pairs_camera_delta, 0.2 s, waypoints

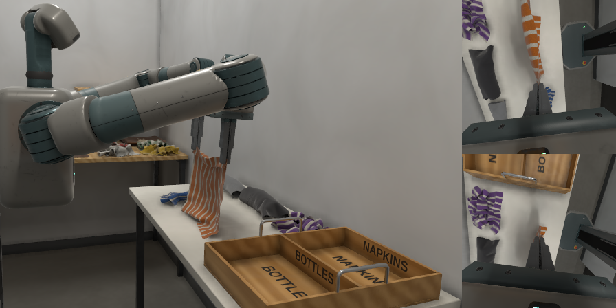R -17 15 1266, -10 99 13, -91 -4 -40, 2. L -120 -26 1500, -9 99 13, -91 -3 -41, 2. Base. Camera 445, 4 -99 -16

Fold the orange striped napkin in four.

R: position x=-30 y=-27 z=-17 rotation rx=+0.2 ry=+0.1 rz=-0.7 grip=-2 | L: position x=-30 y=-27 z=-17 rotation rx=+0.2 ry=+0.5 rz=-0.6 grip=-2 | base forward=+0 left=+0 turn_left=+0.0
